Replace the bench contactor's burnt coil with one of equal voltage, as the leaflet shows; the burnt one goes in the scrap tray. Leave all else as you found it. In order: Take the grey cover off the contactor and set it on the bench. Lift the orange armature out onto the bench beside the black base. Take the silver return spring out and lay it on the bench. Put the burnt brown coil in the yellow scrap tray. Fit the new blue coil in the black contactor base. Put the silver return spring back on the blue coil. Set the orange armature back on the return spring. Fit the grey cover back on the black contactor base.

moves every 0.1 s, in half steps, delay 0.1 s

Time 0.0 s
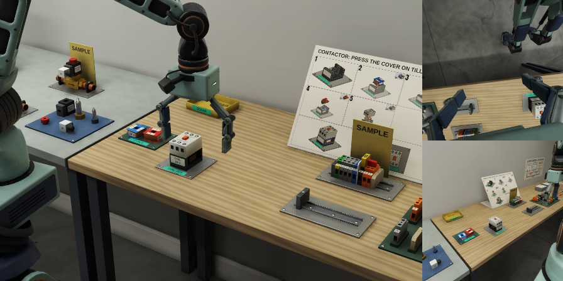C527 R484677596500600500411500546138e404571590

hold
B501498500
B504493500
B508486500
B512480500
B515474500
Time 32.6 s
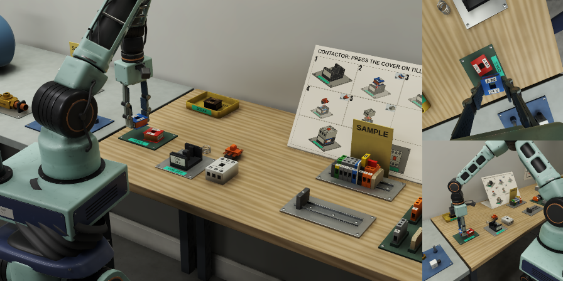C527 R438716718500600500427500432047e454594650

R531474464500536500500
R533480463498536499500
R534486461498536499500
R533490460500536500500
R533492458500536500500
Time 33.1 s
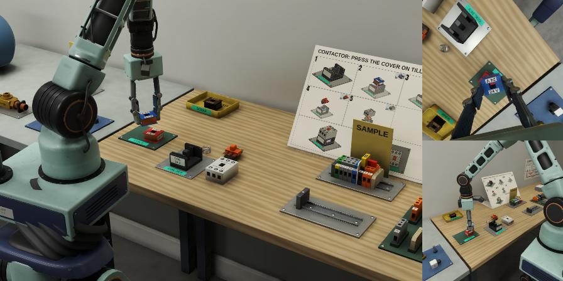C527 R447710708500600500408500461047e452586640

R535494459500536500500e501484470
R535496459498536499500
R535498459498536499500
R533498458500536500500
R535500459500536500500
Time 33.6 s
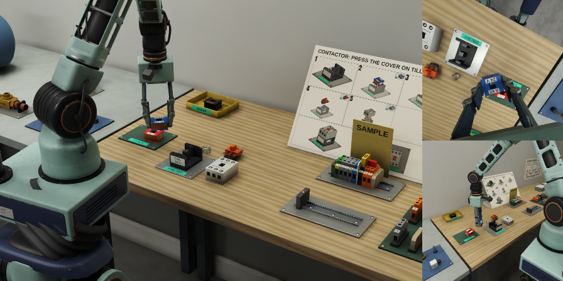C527 R456709697500600500400500495047e451581632

R535502459499534502500
R535502459500536500500
R534504457498536499500
R535504459498536499500
R534508461500536500500
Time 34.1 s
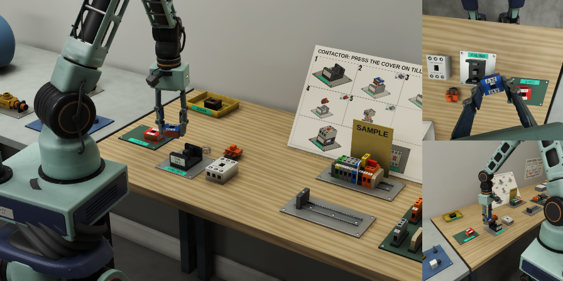C527 R465710687500600500403500526047e450578626

R534508461500536500500
R532512462500534500500
R526518468498530499500
R516522481498518499500
R505524494
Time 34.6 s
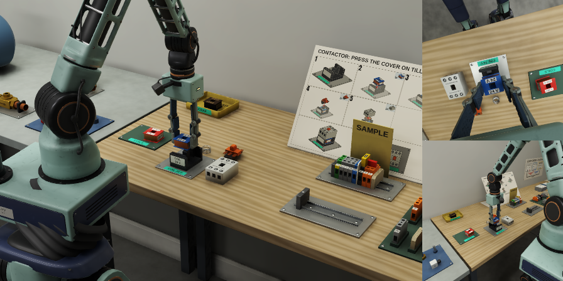C527 R475714676500600500418500557047e451577623

R501516498
R500506500501500498500
hold
hold
R499502502
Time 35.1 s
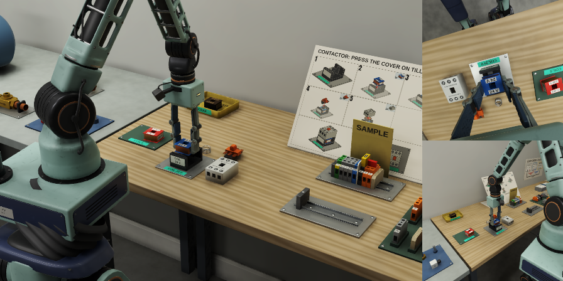C527 R475717676501600500418501558047e452579625

R497508501
R497512501
R500516500
R500522500
R500526500501500503500
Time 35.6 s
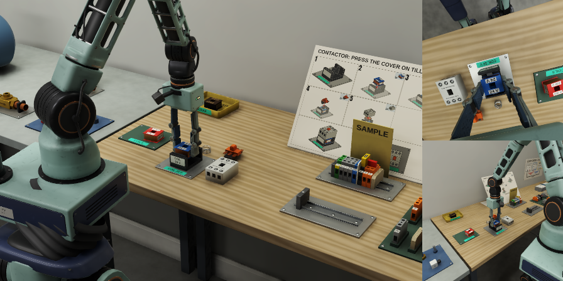C527 R475720676501600500418501558047e453580626

R500520500
R500512500500500500500
R499506502
hold
R500500500
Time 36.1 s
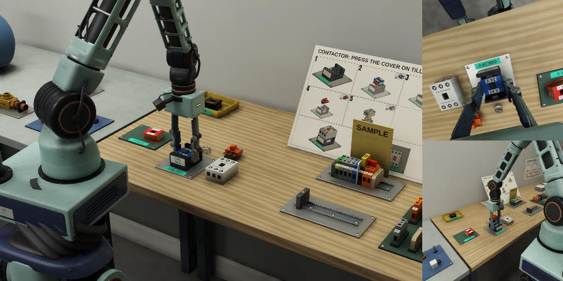C527 R475724676500600500418500558047e456582629

hold
R500500500500500500515
hold
hold
hold
R500498500
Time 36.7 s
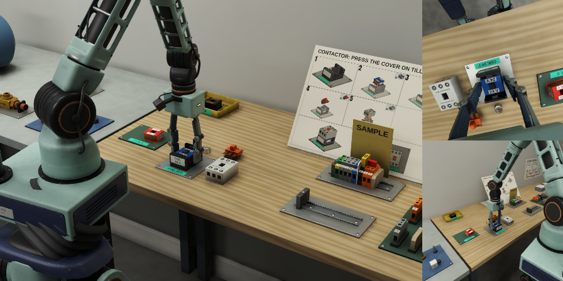C527 R475724676500600500418500558062e456582629

R500486500
R500470500
R498458499
R503454504500500500481
R521462526e501498489
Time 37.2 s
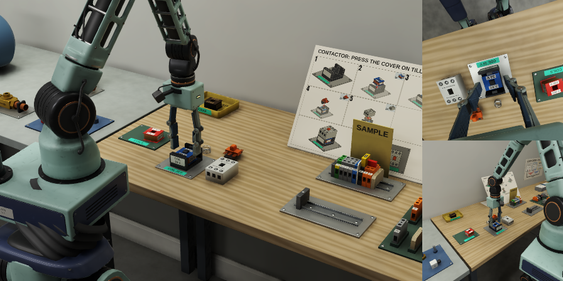C527 R475717676500600500418500558062e453579626

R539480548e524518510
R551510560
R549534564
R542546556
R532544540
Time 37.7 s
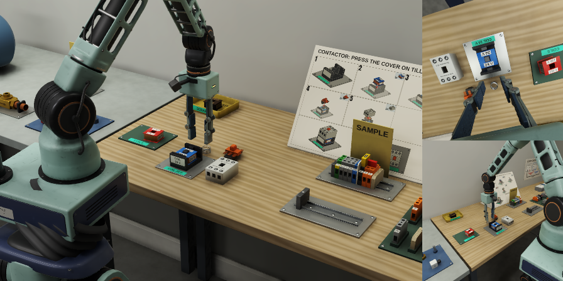C527 R484716688499600500418500557043e460585630

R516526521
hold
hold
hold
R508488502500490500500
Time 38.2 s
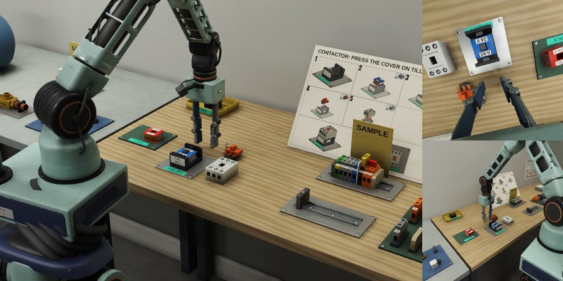C527 R488722694500600500418500558043e464591636

R516476503500478500500
R524470505500472500500
R530472508500468500500
R536476508500466500500
R538480509500464500500
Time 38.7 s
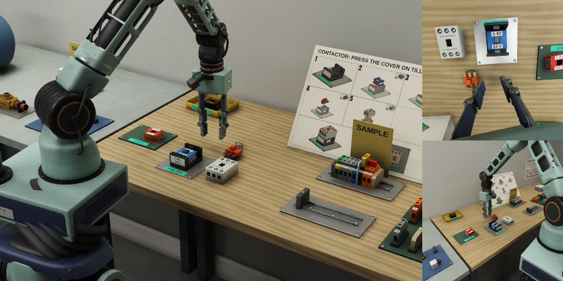C527 R493717695500600500408500540043e466591633

R539490510500464500500
R539502510500466500500
R533520509500466500500
R522534506500466500500
R512536503501470498500
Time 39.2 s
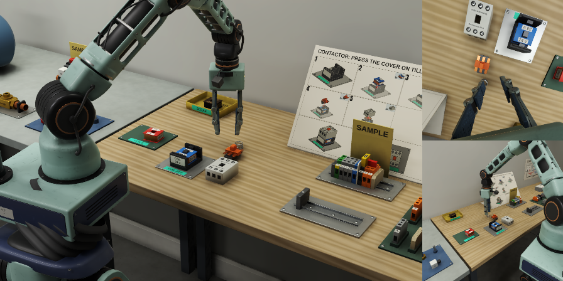C527 R504717698499600500400499504043e472596632

R506530501503476499500e521520497
R502518501502486501500
R500506500
hold
hold
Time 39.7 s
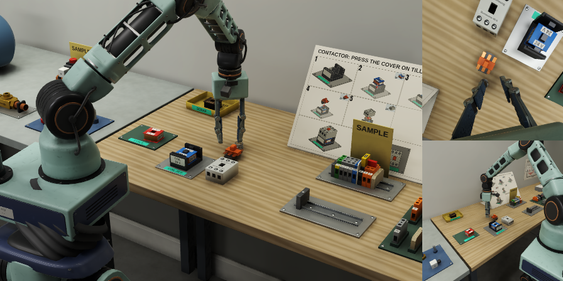C527 R505722698499600500401499489043e477601632

R514496502499508497500
R528494507499516497500
R530500508500518500500
R525508508500516500500
R515506505500510500500
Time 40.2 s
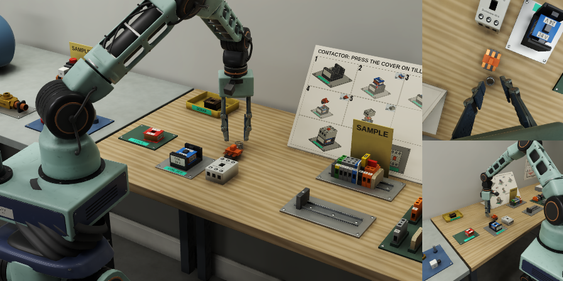C527 R510722699500600500400500500043e477603633

hold
hold
hold
R501510498
R501520498
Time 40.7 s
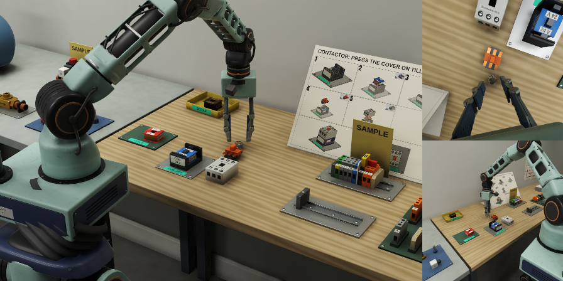C527 R512722700500600500400500503043e478604634

R501522498
R500518500
R500514500
R500508500
hold
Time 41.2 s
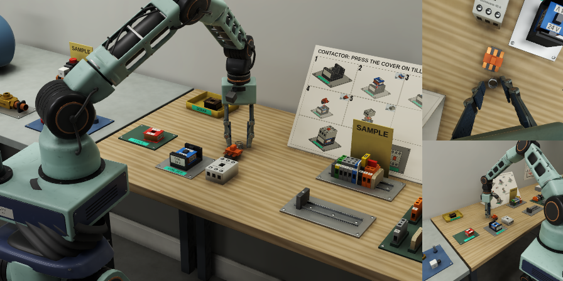C527 R512727699500600500400500503043e479606635

R500500500
R500500500500500500472
hold
hold
hold
hold
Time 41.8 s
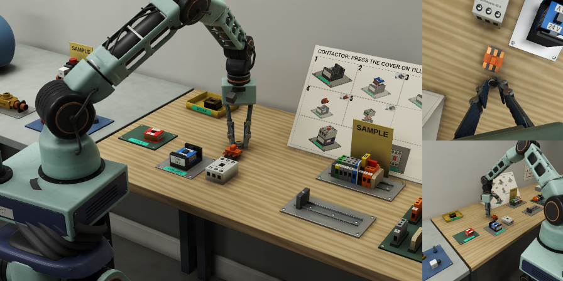C527 R512727699500600500400500503024e479606635

hold
hold
hold
R500484500
R498462499500504500500
R488434492500514500500
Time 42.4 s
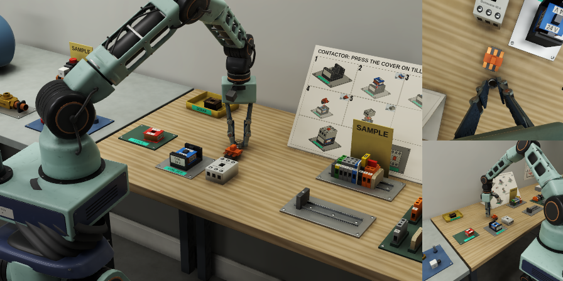C527 R512725700500600500400500503024e479606635

R474418485500524500500
R452428470500530500500
R431448458499532502500
R420472450499530502500
R417490447499530502500e449450468
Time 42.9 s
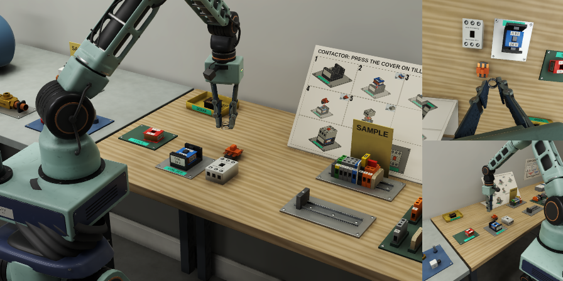C527 R500708692501600501404501528024e467590628

R415506446499532502500
R417516447499530502500
R423528452499530502500
R435534460499526502500
R463530475499516502500
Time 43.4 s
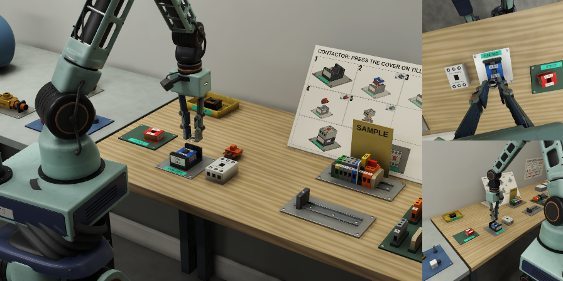C527 R478712678501600500416500554024e453578622

R486522491
R498514499
hold
hold
hold
R501506503
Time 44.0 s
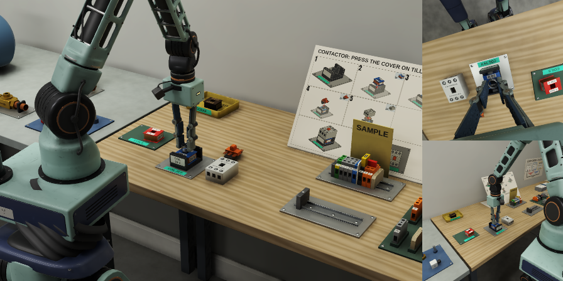C527 R475716676500600500418500558024e452578623

R501510503
R502512501
R502508501
hold
hold
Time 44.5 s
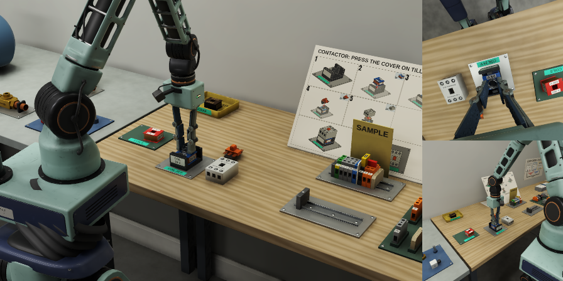C527 R475718676500600500418500558024e454579625

R502502501500500500515
hold
R500502500
hold
R498488499
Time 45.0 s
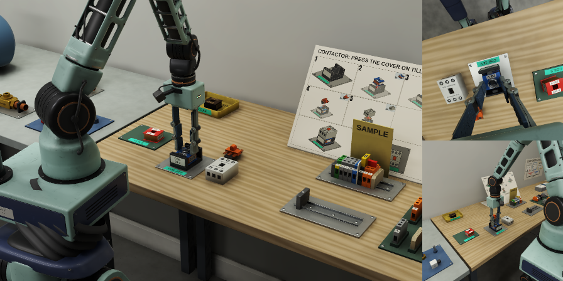C527 R475718676500600500418500558039e454580625

R500470500
R518464504500500500521
R550478515
R576494521
R584504523
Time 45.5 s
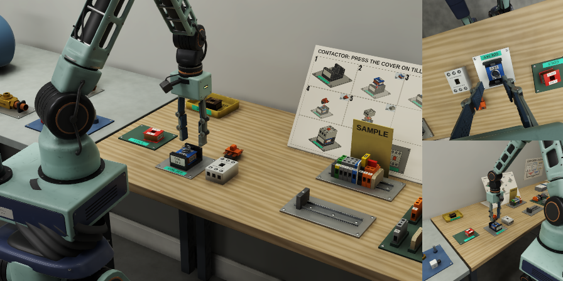C527 R482712678500600500418500558058e453578623

R582508524
R583512522e552540512
R576518521
R563522517
R541516511
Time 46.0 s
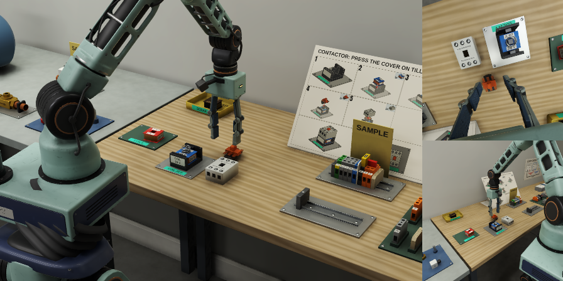C527 R504715684499600500418500558060e467589626

R520508505
hold
hold
hold
hold
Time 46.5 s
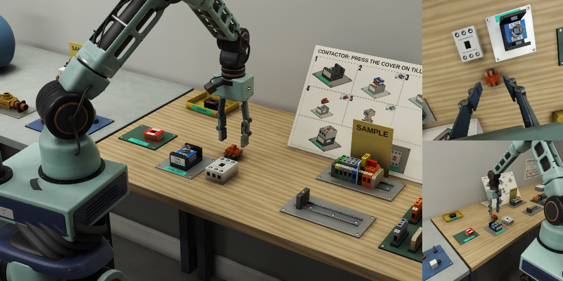C527 R508717685500600500418500558060e470592628

R498516499
R498534499
R500540500
R500534500
R500526500
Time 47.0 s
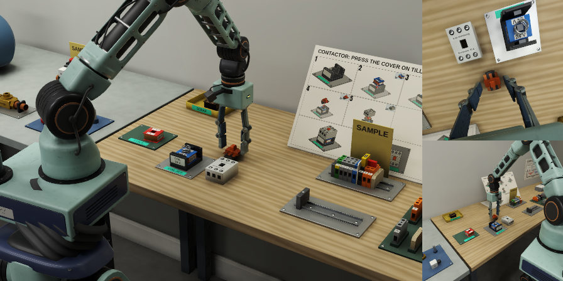C527 R507724685500600500418500558060e472595629

R500516500
R500508500
hold
hold
R500500500500498500473
hold
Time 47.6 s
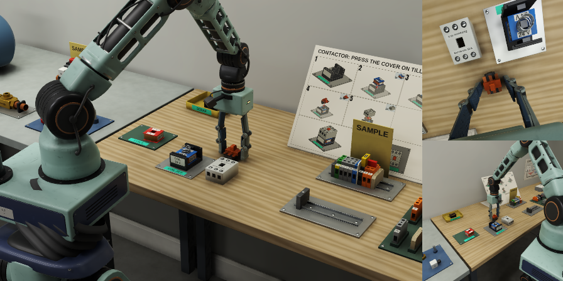C527 R507727685500600500418500558060e473597631

hold
hold
hold
hold
hold
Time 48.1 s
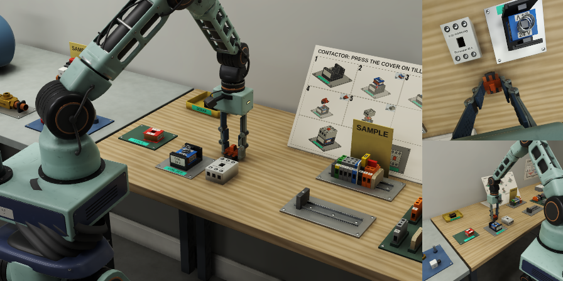C527 R507727685500600500418500557041e473597631

hold
R500482500500500500490
R496464500
R476448495
R453440486
R434448479
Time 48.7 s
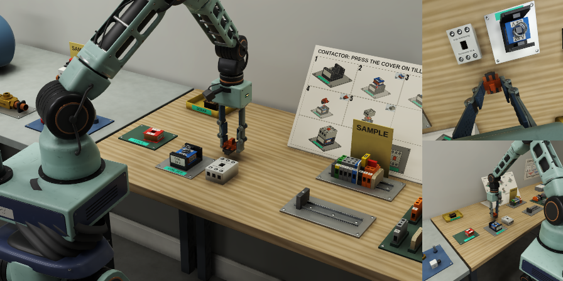C527 R505720685500600500418500557041e470592628

R422462478
R417476478
R416484477
R418496476
R429504481e471482491
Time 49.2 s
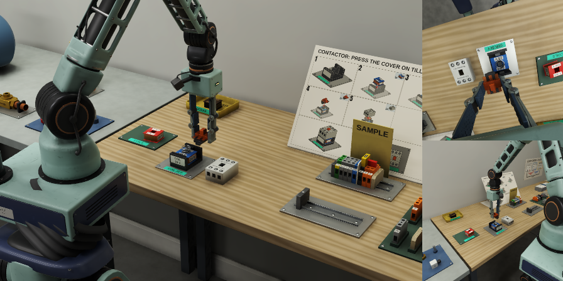C527 R485711679501600500418500557041e455579623

R459508489499502502500
R487506496
hold
hold
hold
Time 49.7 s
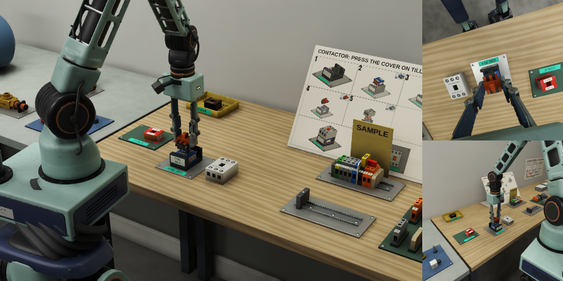C527 R475712676500600500418500558041e451577622

R503504499
R503508499
R502510501
R500510500
R500508500
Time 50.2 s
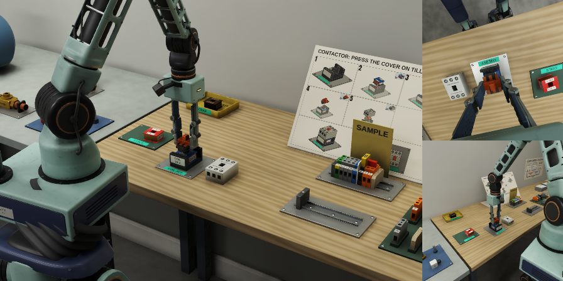C527 R475714676500600500418500558041e452578622

R500508500
hold
hold
R500502500500500500515
hold
